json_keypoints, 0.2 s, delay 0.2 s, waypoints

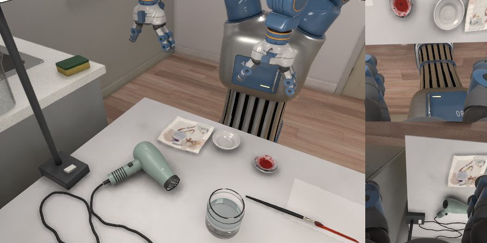R 431 -314 272, 0 0 -100, 0 100 0, 115, tips 0 -72 116, 15 70 117, -15 70 117. L 441 77 237, 0 0 -100, 0 -100 0, 115, tips 0 72 116, 15 -71 117, -15 -71 117. Camera 1111 159 583, -70 -36 -62, -47 88 2
{"right": {"points": [431.3, -314.5, 392.2, 431.4, -381.7, 272.1, 431.3, -247.1, 272.3], "thumb": [0.0, -71.6, 115.8], "index": [15.2, 70.4, 117.4], "middle": [-15.2, 70.4, 117.4]}, "left": {"points": [441.3, 77.2, 356.5, 441.3, 9.9, 236.6, 441.3, 144.5, 236.5], "thumb": [0.0, 72.0, 115.6], "index": [15.2, -70.7, 117.3], "middle": [-15.2, -70.6, 117.3]}}

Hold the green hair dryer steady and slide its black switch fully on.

{"right": {"points": [430.6, -315.2, 332.6, 430.7, -382.3, 212.5, 430.6, -247.7, 212.7]}, "left": {"points": [441.2, 76.9, 296.5, 441.2, 9.6, 176.5, 441.2, 144.2, 176.5]}}
